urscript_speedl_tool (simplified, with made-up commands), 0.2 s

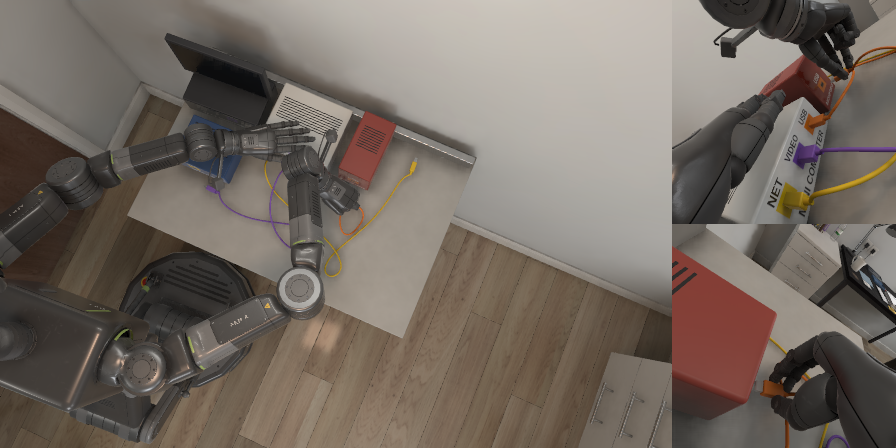R 22 1315 266, 3 100 1, 85 -2 -53, 8, tips 13 34 124, 26 58 126, 6 57 125, -10 43 55, -22 42 50. L -149 1295 387, 41 91 13, -91 42 -7, 29, tips 55 -104 75, 26 -143 97, 4 -153 102, -18 -145 97, -40 -123 85. Base. Camera 1363, 0 99 15, 100 0 0

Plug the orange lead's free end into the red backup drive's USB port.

right: speedl(in_tool([0.061, -0.009, 0.004, -0.13, 0.09, 0.36]), a=5)
right: rq_move(255)
right: set_thumb([0.000, 0.000, 0.000])
right: set_index([0.000, 0.000, 0.000])
right: set_middle([0.000, 0.000, 0.000])
right: set_ring([0.000, 0.000, 0.000])
right: set_little([0.000, 0.000, 0.000])
left: speedl(in_tool([-0.002, 0.001, 0.001, 0.00, 0.00, 0.00]), a=5)
left: rq_move(176)
left: set_thumb([0.000, 0.000, 0.000])
left: set_index([0.000, 0.000, 0.000])
left: set_middle([0.000, 0.000, 0.000])
left: set_ring([0.000, 0.000, 0.000])
left: set_little([0.000, 0.000, 0.000])
set_base([0.000, 0.000, 0.00])
